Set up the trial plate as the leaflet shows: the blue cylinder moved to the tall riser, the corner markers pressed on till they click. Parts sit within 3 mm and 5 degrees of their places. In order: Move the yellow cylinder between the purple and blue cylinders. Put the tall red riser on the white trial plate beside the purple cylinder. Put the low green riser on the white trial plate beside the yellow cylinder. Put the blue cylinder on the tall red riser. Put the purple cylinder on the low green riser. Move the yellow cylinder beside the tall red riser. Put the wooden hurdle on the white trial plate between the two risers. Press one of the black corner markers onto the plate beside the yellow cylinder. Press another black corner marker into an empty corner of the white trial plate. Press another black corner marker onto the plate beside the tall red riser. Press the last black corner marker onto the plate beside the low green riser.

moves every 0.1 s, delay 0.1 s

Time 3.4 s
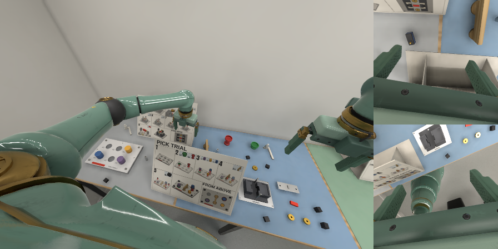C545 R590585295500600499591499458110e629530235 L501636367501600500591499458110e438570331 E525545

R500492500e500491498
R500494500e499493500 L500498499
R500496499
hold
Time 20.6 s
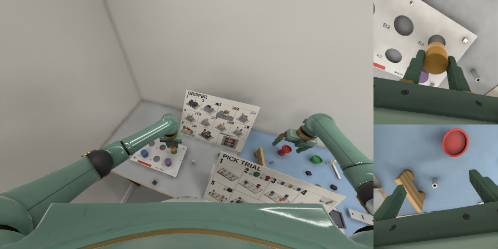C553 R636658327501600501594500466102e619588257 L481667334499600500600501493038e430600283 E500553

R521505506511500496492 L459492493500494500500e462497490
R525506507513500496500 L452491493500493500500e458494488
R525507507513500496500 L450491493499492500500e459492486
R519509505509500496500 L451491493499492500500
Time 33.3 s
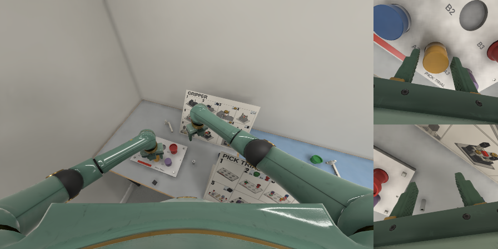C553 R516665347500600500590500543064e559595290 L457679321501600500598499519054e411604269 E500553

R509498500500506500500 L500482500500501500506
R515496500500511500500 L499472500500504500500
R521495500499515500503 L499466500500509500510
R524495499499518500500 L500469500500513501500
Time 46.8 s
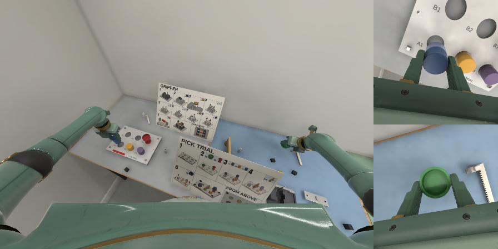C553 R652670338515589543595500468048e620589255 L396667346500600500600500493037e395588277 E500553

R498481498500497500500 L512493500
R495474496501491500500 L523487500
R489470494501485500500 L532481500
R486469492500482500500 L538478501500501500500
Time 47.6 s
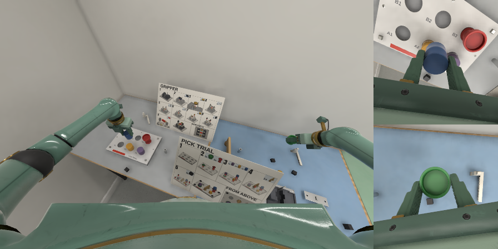C553 R643649334498589546600500505048e632573244 L420653346500600501600500493037e396587278 E500553

R486472492500481501500 L517498500
R486472492500481501500 L508502500
R487475492500482500500 L502501500
R490486493500486500500
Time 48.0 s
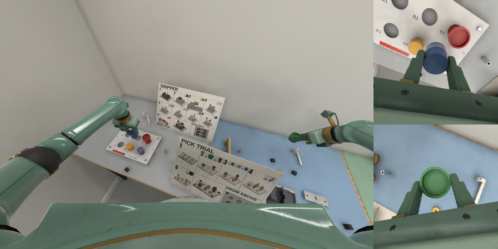C553 R637638331486589543595500532048e637562241 L427652347500600500600500493037e399588280 E500553

R494496496500491500500
R497500498500495500500
hold
hold
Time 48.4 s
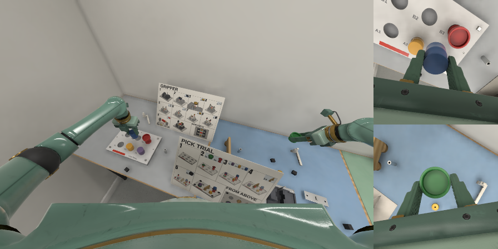C553 R635636329481589541590500543048e638559240 L427652347500600500600500493037e399588280 E500553

hold
hold
R501499499
hold
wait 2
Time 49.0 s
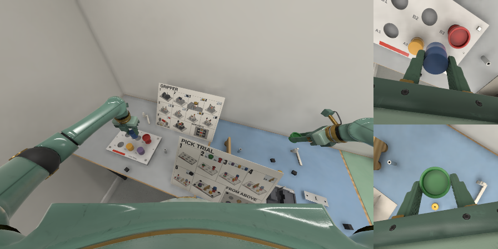C553 R635635329481589541590500543048e638559240 L427652347500600500600500493037e399588280 E500553

B501502500
B504509500
B507519500
B511529501
B515539501
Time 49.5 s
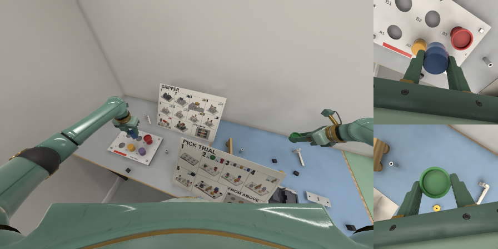C553 R635636329480589541590500543048e636559240 L426652347500600500600500493037e397588280 E500553

B519546501
B521552501
B523558501
B524561501
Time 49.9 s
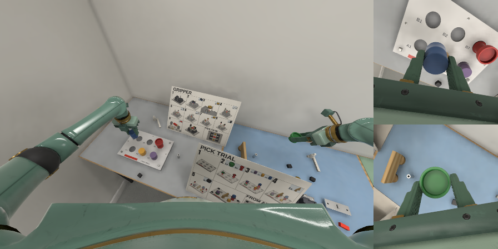C553 R635636329481589541590500543048e637559240 L426652347500600500600500493037e398588280 E500553

B524561501
B524561501
B523558501
B522553501
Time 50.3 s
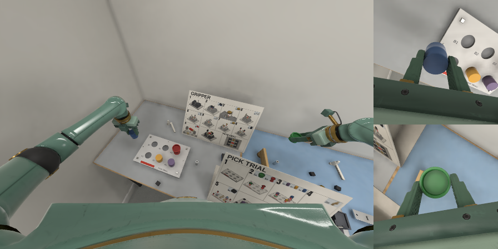C553 R635635329481589541590500543048e638559240 L427652347500600500600500493037e399588280 E500553

B519548501
B516540500
B512531500
B508522501
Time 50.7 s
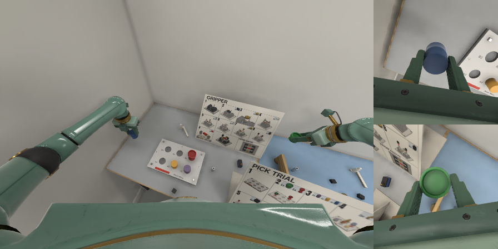C553 R636635329481589541590500543048e639559240 L427652346500600500600500493037e399588280 E500553

B505511500
hold
hold
hold
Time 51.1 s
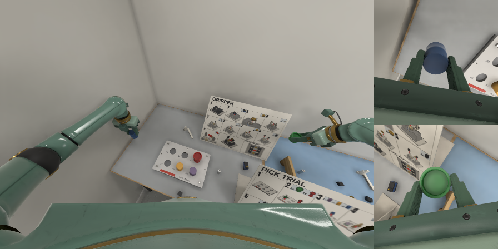C553 R635635329481589541590500543048e638559240 L427652346500600500600500493037e399588280 E500553

hold
hold
hold
hold
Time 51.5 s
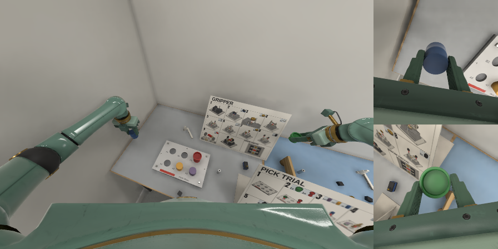C553 R635635329481589541590500543048e638559240 L427652347500600500600500493037e399588280 E500553

R492499499
R481498498
R466497496
R454496495
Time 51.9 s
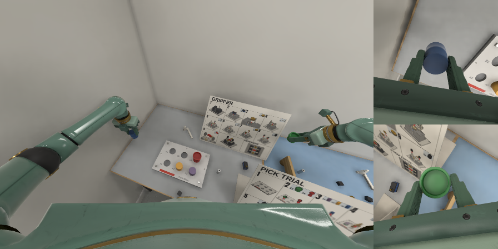C553 R631635329481589541590500543048e638558240 L427652347500600500600500493037e398588280 E500553

R448495495
R446496495
R445495495
R445496495
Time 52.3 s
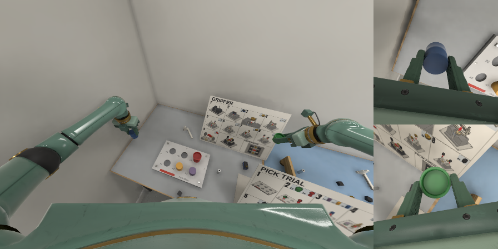C553 R610634327481589541590499543048e638557240 L427652347500600500600500493037e399588280 E500553

R446495495
R445496495
R445496495
R446496495e479540514
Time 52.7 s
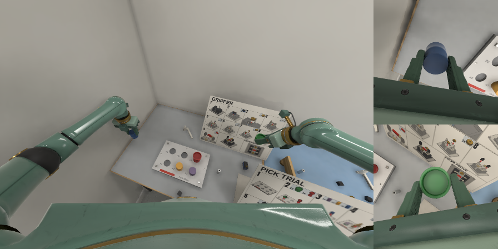C553 R586632324481589541590500543048e635569242 L427652347500600500600500493037e399588280 E500553

R446496495e474541517
R446497495499499500500
R446503495
R447510495
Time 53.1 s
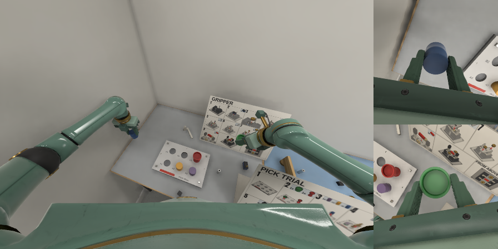C553 R562631323481589541590500543048e624586250 L427652347500600500600500493037e399588280 E500553

R448516495
R450520494
R451522494
R451523495
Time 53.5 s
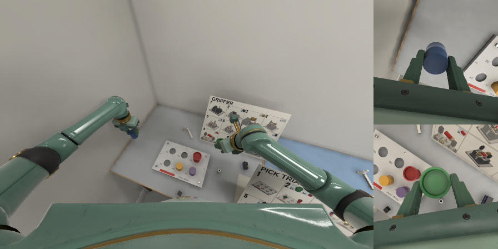C553 R539637320481589540590500544048e607601256 L427652346500600500600500493037e399588280 E500553

R451524495
R452524495
R452524495
R452524495500500501500
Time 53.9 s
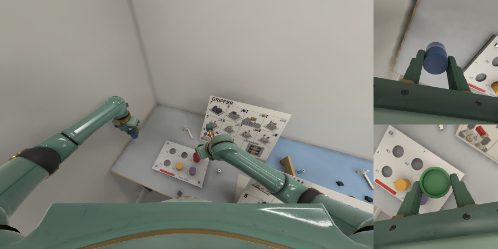C553 R518648319481589540590500544048e589610258 L427652346500600500600500493037e399588280 E500553

R451524495
R451524495
R452525495
R453526494
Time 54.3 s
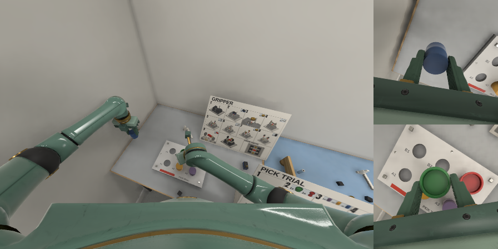C553 R497659317480589541590500544048e570615259 L427652347500600500600500493037e399588280 E500553

R457529495e462497507
R462531495e466494508
R475526497
R488520498
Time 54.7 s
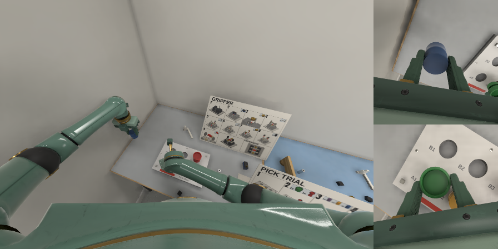C553 R477671315481589541590499544048e553613262 L427652347500600500600500493037e399588280 E500553

R497511499
hold
hold
hold
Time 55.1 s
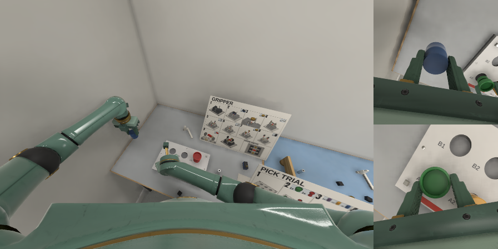C553 R474677315480589541590500544048e549613262 L427652347500600500600500493037e399588280 E500553

hold
hold
R500500500
hold
hold
R500500500
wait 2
R499503500500500499500
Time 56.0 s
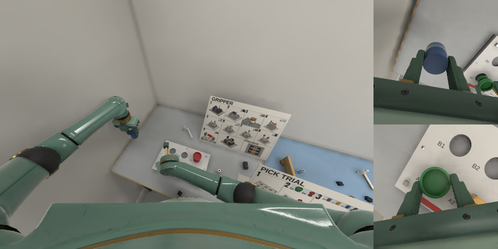C553 R474677315480589541590500544048e549613262 L427652347500600500600500493037e399588280 E500553

R499507500
R499508500
R499507499
R500506499
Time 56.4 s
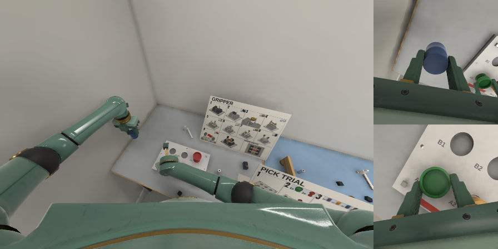C553 R474680315481589541590499544048e547612263 L427652347500600500600500493037e399588280 E500553

R501506499
hold
R500501500
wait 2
R500501500499500499516
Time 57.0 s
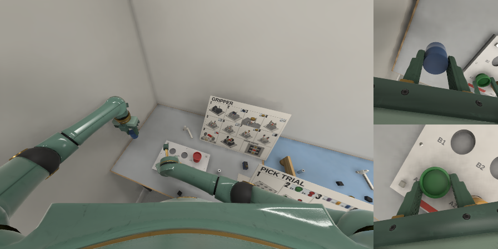C553 R473682315480589541590500544048e546612263 L427652347500600500600500493037e399588280 E500553

hold
R500500500
hold
R501495499 L504499498
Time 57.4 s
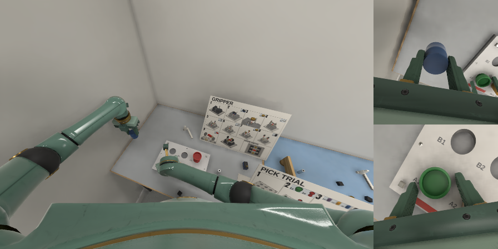C553 R474682315481590540590499544064e546612263 L427652346500600500600500493037e399588280 E500553

R501488499 L511500497
R507479499500501500503 L522501494
R518470499499502500500 L535501490
R531468499498503499493e528507494 L544501487
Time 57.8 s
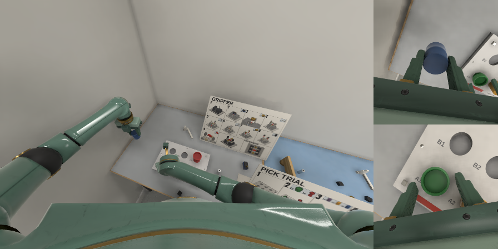C553 R475677314481590540590499544067e549613262 L432653345500600500600500493037e400589280 E500553

R544474499497505498500e533506492 L548501486
R550479499497506498494e535505489 L550502486
R551481498496506498500e534503487 L550502486
R551481497496506498497e533502487 L549502485
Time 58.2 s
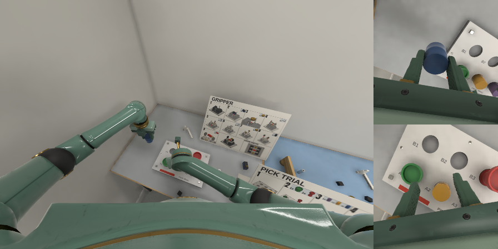C553 R491665314485591538593500538058e562615258 L452653339500600500600500493037e407593282 E500553

R551482497496506498500 L549501485
R552482498496506498500 L549501486
R552481498496506498500 L549501487
R552481498496506499495e531495490 L549502486
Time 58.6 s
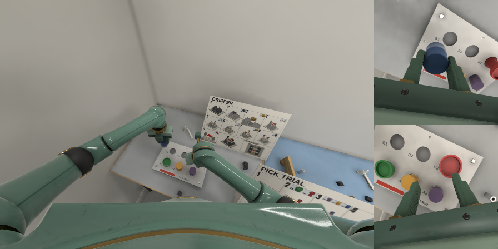C553 R513657313490594533595500530055e576616252 L473654333500600500600500493037e419597285 E500553

R551482497496506499500e532492492 L549502485500500499500
R551481497496506498500 L549501486
R551481497496506498500 L549502486
R551481497496505499495 L548502486
